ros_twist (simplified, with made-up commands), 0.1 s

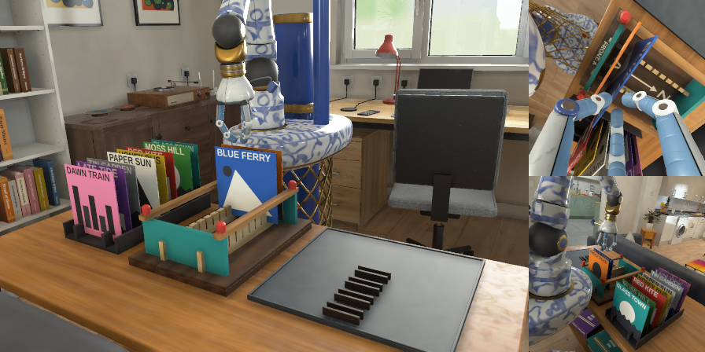R 387 142 259, -7 2 -100, 100 5 -7, 16, tips 0 -16 146, 13 9 146, -14 8 146. Base. Camera 1295 792 502, -80 -52 -30, -53 85 -4

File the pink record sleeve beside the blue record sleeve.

twist: {linear: {x: -0.002, y: -0.194, z: 0.015}, angular: {x: 0.00, y: 0.00, z: 0.00}}
gripper: {position: 0.016}
thumb: {thumb_x: 0.000, thumb_y: 0.000, thumb_z: 0.000}
index: {index_x: 0.000, index_y: 0.000, index_z: 0.000}
middle: {middle_x: 0.000, middle_y: 0.000, middle_z: 0.000}
cmd_vel: {linear: {x: 0.000, y: 0.000}, angular: {z: 0.00}}
